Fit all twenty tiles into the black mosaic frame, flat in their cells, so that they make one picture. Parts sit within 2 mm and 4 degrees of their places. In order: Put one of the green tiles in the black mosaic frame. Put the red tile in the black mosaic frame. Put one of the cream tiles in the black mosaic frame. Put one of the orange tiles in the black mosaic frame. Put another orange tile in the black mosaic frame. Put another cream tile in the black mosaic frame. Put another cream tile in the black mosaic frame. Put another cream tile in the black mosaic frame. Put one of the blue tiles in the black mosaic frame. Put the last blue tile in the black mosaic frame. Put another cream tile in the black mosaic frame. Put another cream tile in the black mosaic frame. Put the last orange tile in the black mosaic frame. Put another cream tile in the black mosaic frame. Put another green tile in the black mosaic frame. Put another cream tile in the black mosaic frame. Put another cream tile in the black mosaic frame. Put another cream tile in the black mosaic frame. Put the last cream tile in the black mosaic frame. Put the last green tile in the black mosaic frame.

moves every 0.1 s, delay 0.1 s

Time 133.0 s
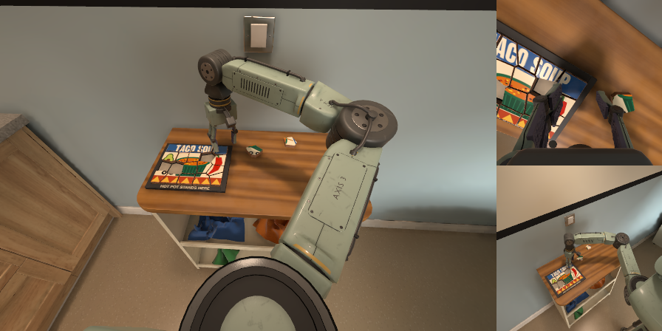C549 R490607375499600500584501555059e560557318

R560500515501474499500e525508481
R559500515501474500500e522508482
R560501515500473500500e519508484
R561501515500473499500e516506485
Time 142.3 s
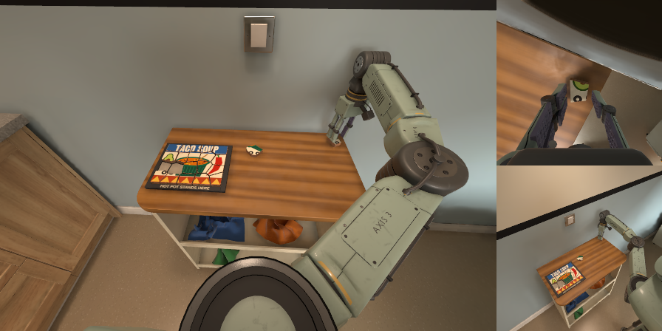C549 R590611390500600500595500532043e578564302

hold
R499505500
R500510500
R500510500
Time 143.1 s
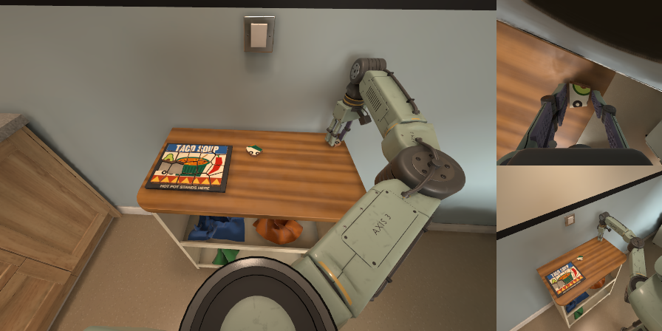C549 R589616390500600500594500533043e579567301

hold
hold
R500499500
R500491500
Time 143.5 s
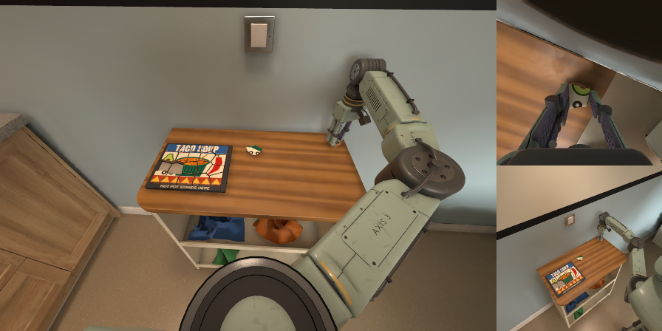C549 R589616390500600500594500533034e579567301

R500482500500501500495e497488502
R495478499e497485502
R488480498
R472487494500502500500
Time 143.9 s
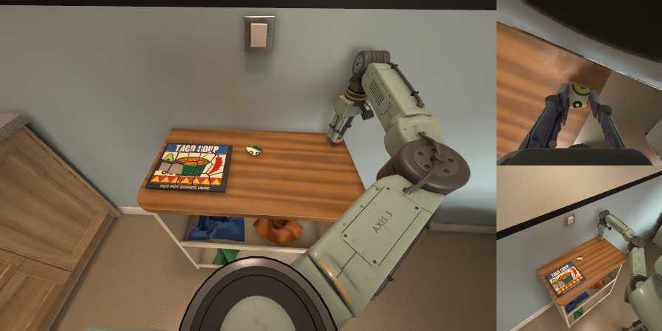C549 R589610390500600500595500532034e578563301

R456493490500503500500
R446497487500504500500e507496489
R439499486499504501500e503495494
R437500486499504501500e500497499
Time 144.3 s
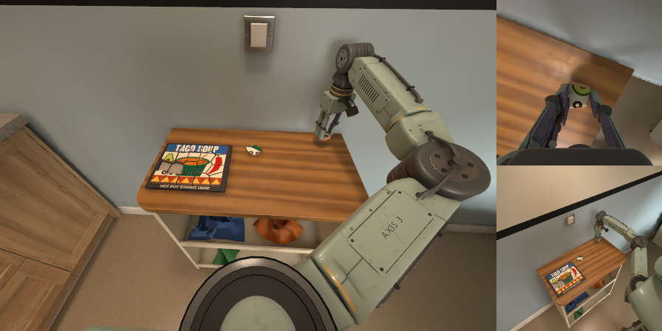C549 R568606386501600501596499527034e581560297

R436500486499504501500e498499502
R435500485499505501500e495497506
R435500486499505501500e492496510
R437500486500504501500e490496513
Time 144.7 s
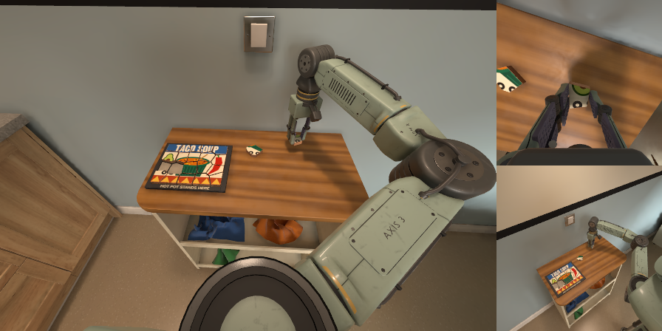C549 R541606379501600500598499521034e578558299

R438500487500504501500e487496516
R436500486500504501500e483494519
R436499486499504501500e480493521
R436499486499505501500
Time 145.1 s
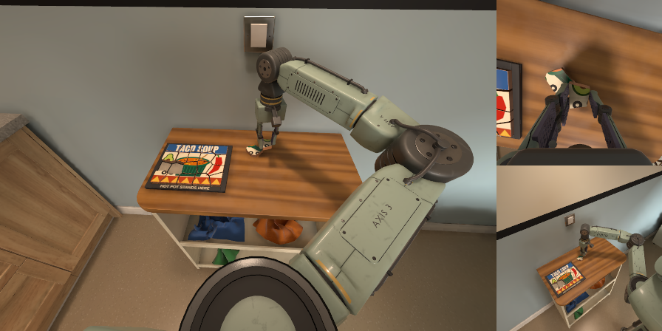C549 R513606373501600500599499515034e571556307

R437500486500505500500
R437500486500504500500e470493525
R438500486500504501500e467492524
R437500485500504501500e464493524
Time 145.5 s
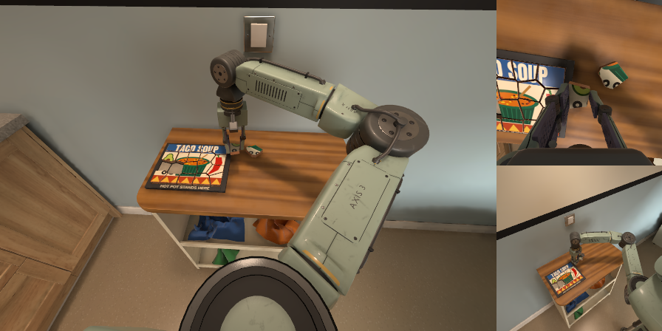C549 R486606367501600500600499508034e558553318

R438500486500504501500e461495524
R438499486500504500500e457495523
R439500486500504500500e454496521
R440501486500504501500e452496518
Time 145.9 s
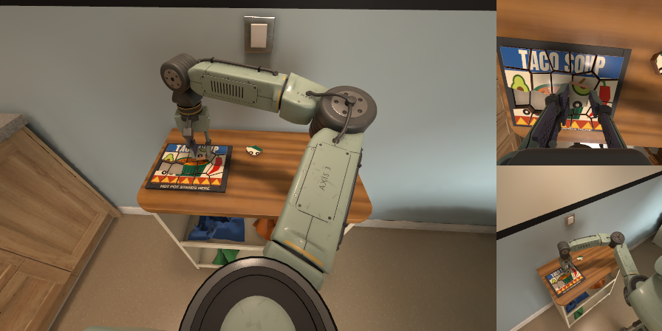C549 R458606360501600500600499502034e539551328

R442501487500504501500e452498515
R452503489500504501500e460500511
R466505492e471502507
R482506496500501501500e484503504
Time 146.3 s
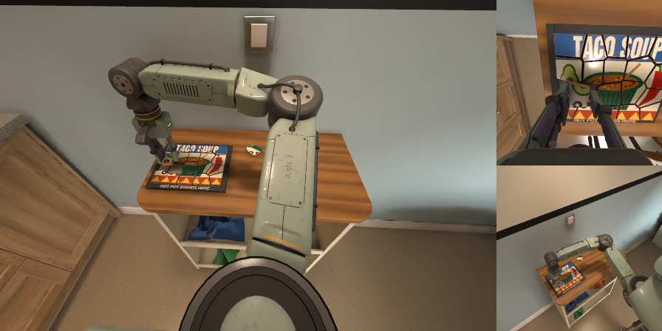C549 R437607356501600500600499496034e524550332

R494506499
R499504500
hold
R501501501
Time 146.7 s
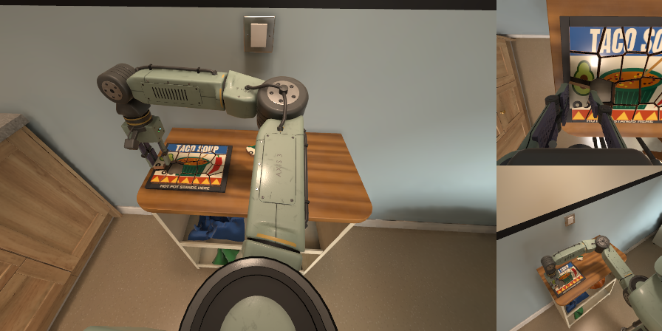C549 R432609354500600500600500495034e520551333

hold
R500500500
hold
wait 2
R501505501
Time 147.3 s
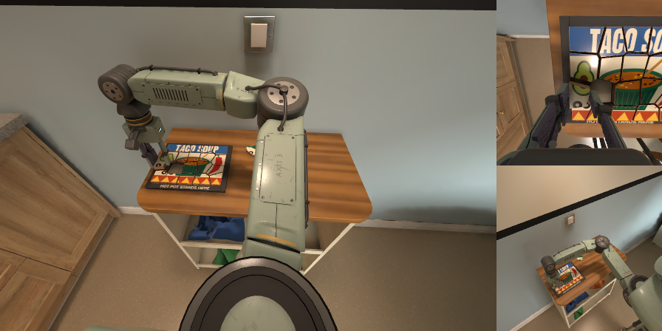C549 R432609354500600500600500495034e520551334

R501509502
R501510502
R500508500
R500505500
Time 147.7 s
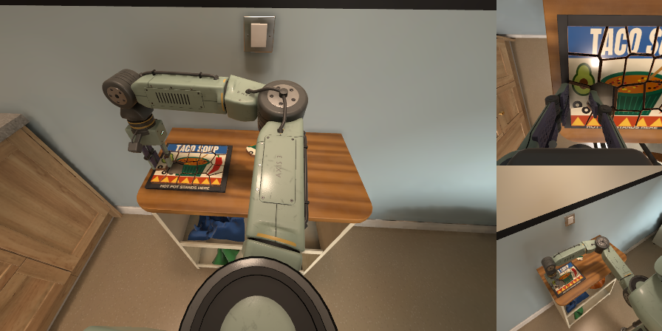C549 R433613355500600500600500495034e521553334

R500503500500500500510
R500501500500500500505
hold
hold
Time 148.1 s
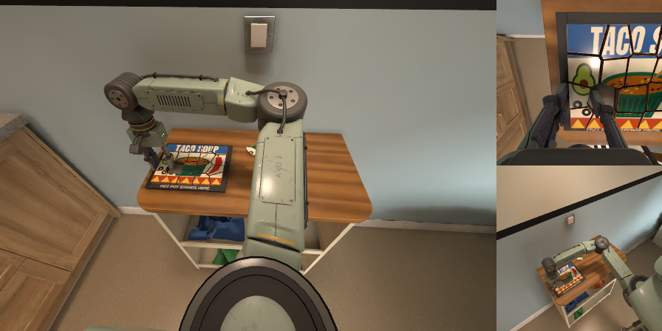C549 R432614355500600500600500495039e521554334

hold
hold
R500494500
R501488500500500500517
R505485501500499500500
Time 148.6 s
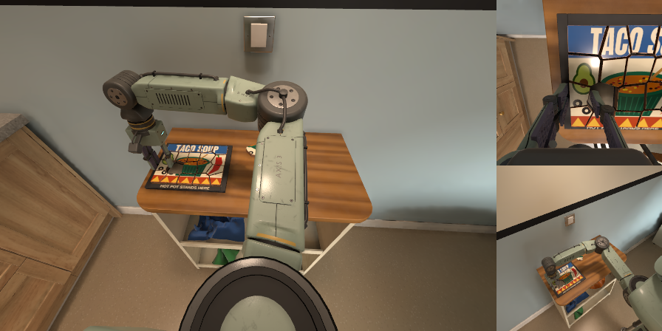C549 R433611355500600500600500495039e521553334

R512486504500497500500e509492496
R528491508500493500500e523494493
R545496513500488500500e539500490
R557499516500485500500e545505488
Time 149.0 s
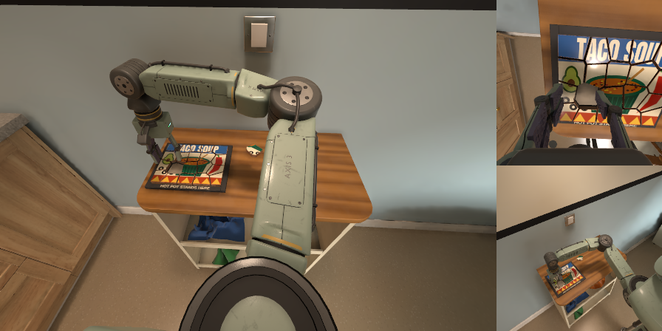C549 R444607358500600500600500506056e531551331

R562500518500484500500e548507484
R564500519500484500500e547507481
R562500518500484500500
R562500518500483499500
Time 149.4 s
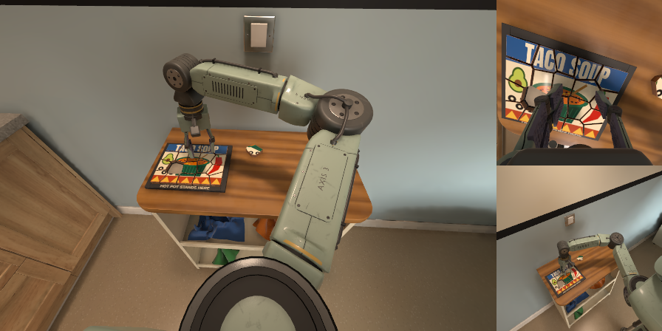C549 R472607366499600500595501530056e551555323

R562501518500483499500e534508479
R563501518500484499500e531505478
R560502517500485500500e528508479
R548504514501487500500e520509485
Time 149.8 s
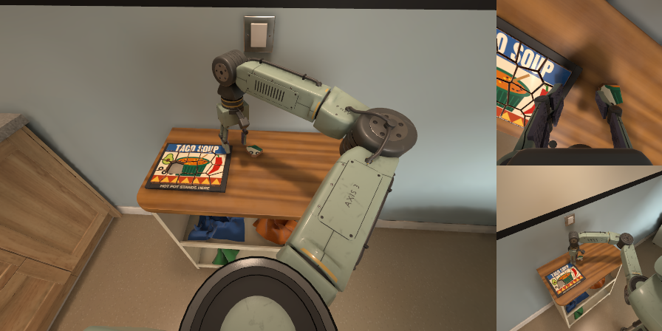C549 R496607373500600500587501550056e562557316

R536507511501490499500e514507489
R519509506500495499500
R507508502
R500505500
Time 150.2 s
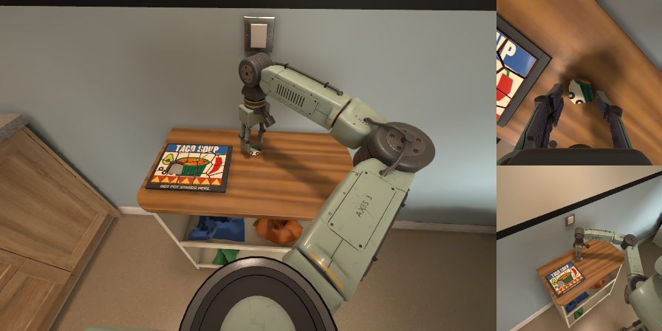C549 R509611377500600500580500560056e569562311

R499503500
hold
hold
hold
R501504500
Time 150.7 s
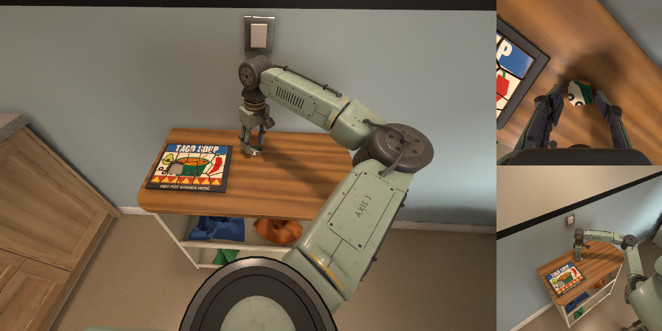C549 R509612377500600500580500559056e569562311

R501509501
R501510501
R500508501
R500504500
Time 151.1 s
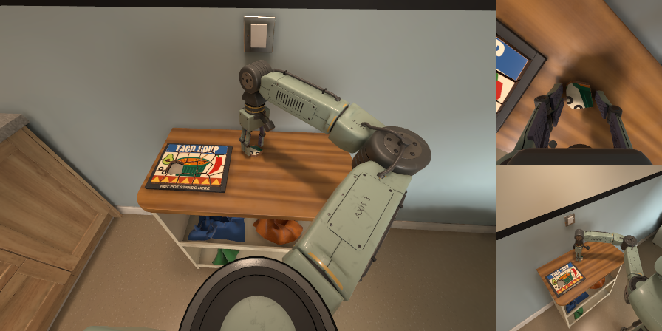C549 R509615378500600500580500559056e570564311

R500502500500499500486
R500501500500500500500
hold
hold
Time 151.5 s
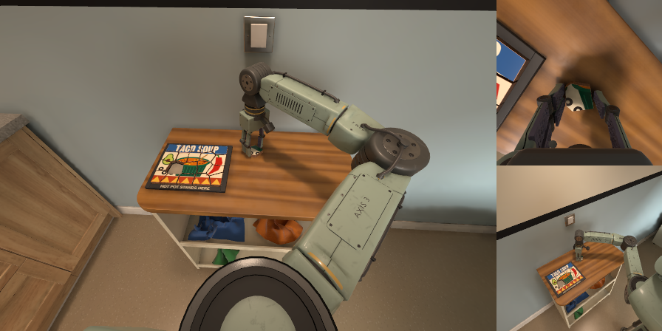C549 R509616378500600500580500559047e570564311

hold
hold
R500500500500500500495
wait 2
R500490500
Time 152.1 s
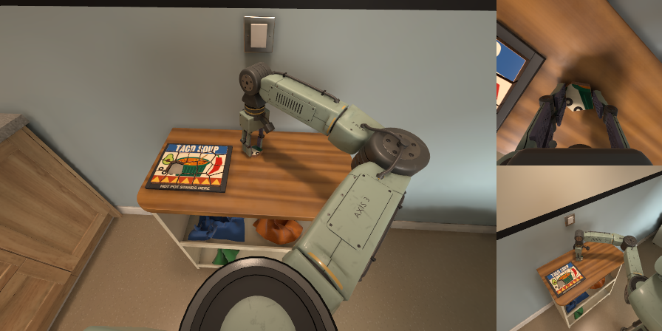C549 R509616378500600500580500559046e570564311

R500481500
R496478498500502500500e497485499
R490480496500504500500
R475486491500508500500
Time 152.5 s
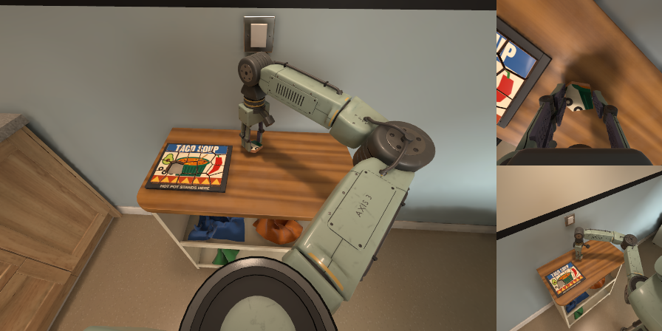C549 R507607377500600500582500557046e568559311

R461493486500513500500
R451498482500517500500e481490514
R447499481499519500500e477489516
R446500480499519500500e473491518
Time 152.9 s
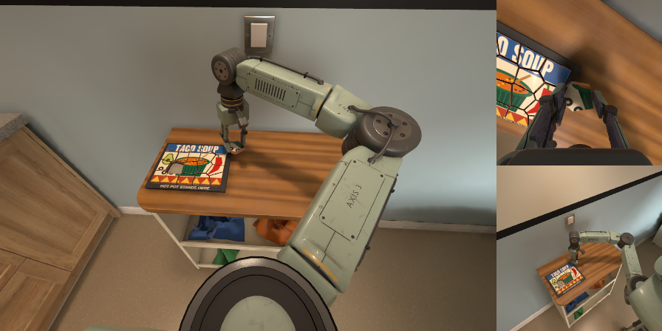C549 R487605369500600500593500536046e560555317

R446500480500519500500e470491518
R445500480500520500500e468490517
R445500480500519501500e466490516
R445500480500519501500e463491516
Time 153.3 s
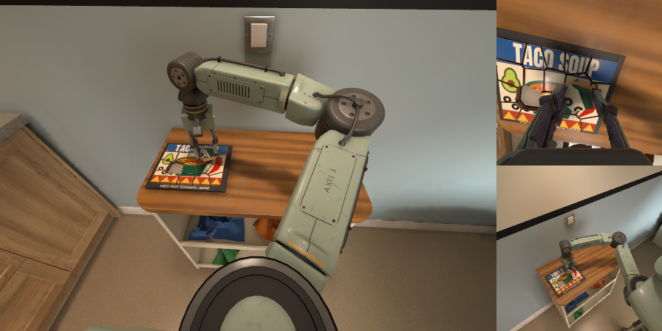C549 R463606361501600500600499508046e546550325

R448501481500519501500e462492514
R457503484500516500500
R470505489500511500500
R484506494500506501500
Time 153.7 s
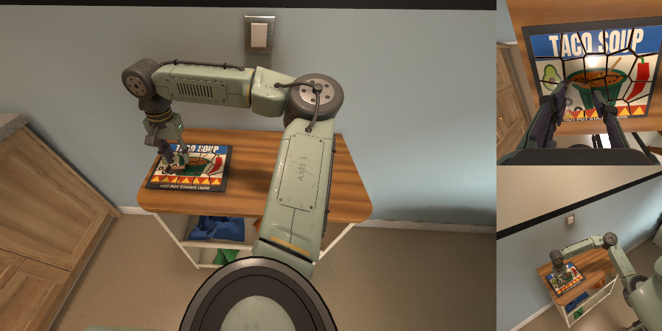C549 R445607354501600500599499484046e531548330

R494506498
R500505500
hold
hold
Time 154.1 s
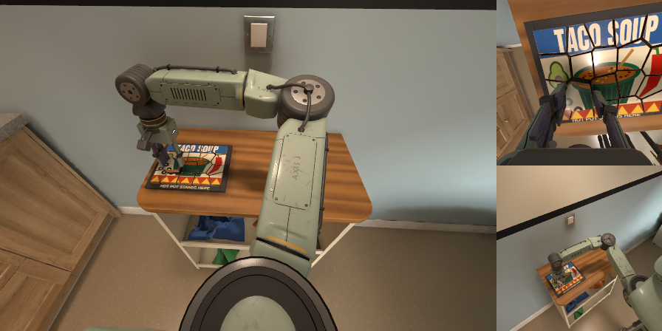C549 R443609353500600500598500483046e531549330

R500500500
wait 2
R501503501
R501506502
R500507501
R500506501
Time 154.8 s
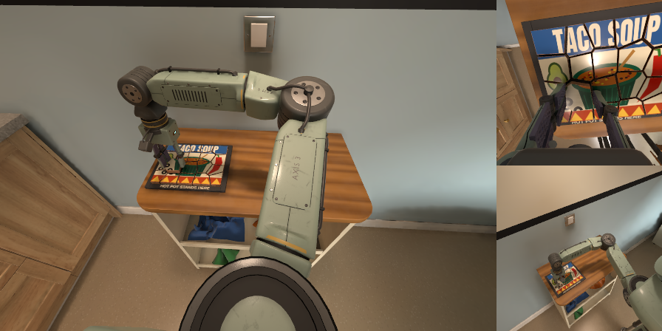C549 R443610354500600500598500483046e531550331

R500504500
R500502500500500500510
R500500500500500500509
hold
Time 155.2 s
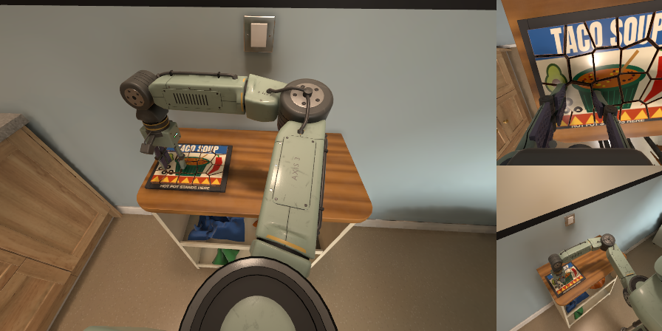C549 R443612354500600500598500483050e531551331

hold
hold
hold
R500488500e499492498
R500476499500500500540e499486496
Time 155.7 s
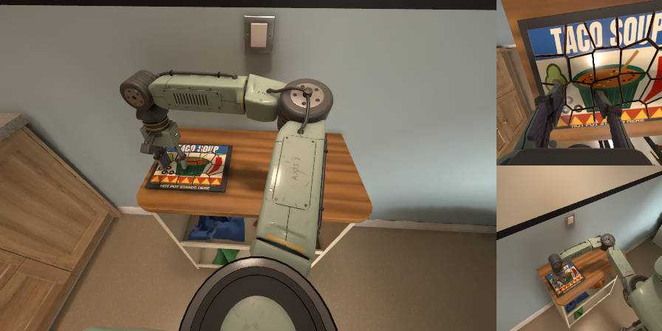C549 R443612354500600500598500483055e531551331

R500468495500500500540e499484495
R499466489500500500540e499486495
R497462477500500500540e499494498
R496462466500500500534e497494498
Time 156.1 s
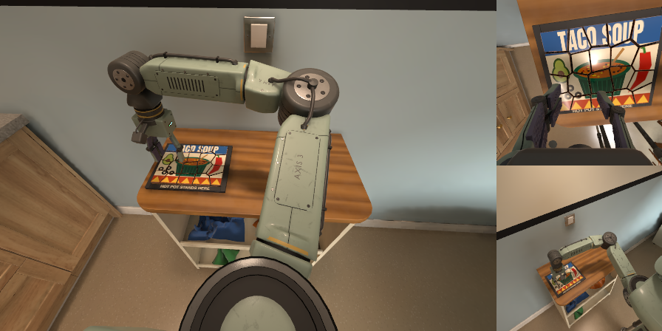C549 R443600351500600500598500483066e531545329

R495464461e497485494
R496466462e496480492
R497475471e496484494
R498486483
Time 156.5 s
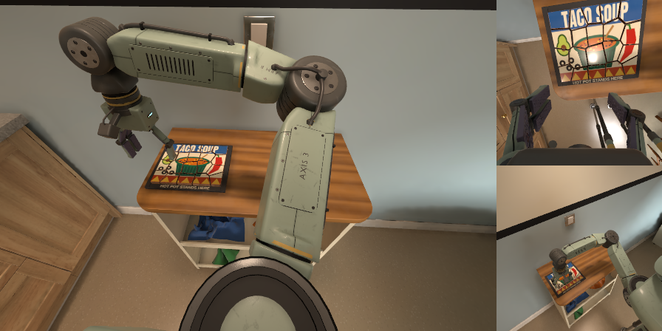C549 R441582334500600501598501483100e530538326

R499495494
R499498498
hold
hold
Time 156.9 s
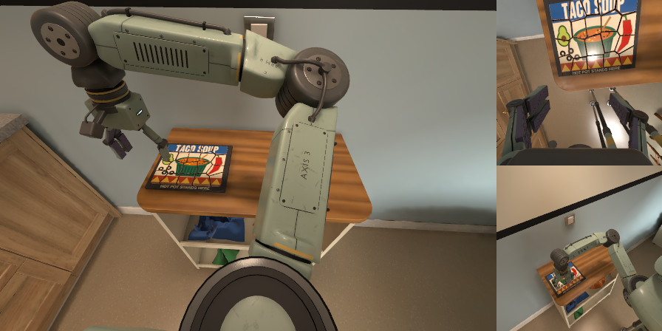C549 R441580331500600501598500483100e529537326

hold
hold
hold
hold
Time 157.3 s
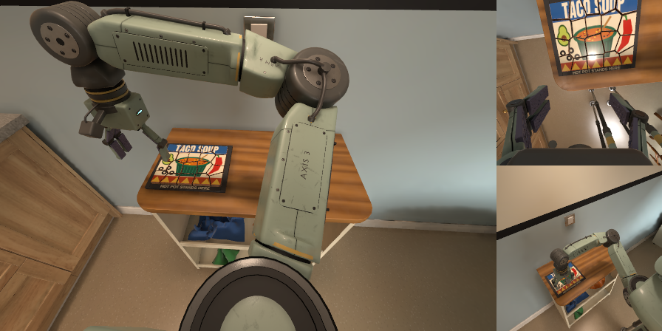C549 R441580331500600500598500483100e529537326

hold
hold
hold
hold
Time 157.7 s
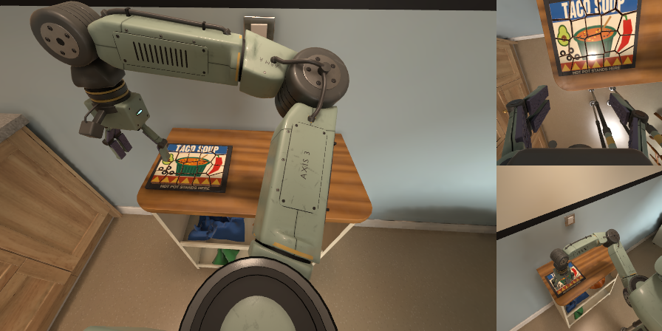C549 R441580331500600500598500483100e529537326

done
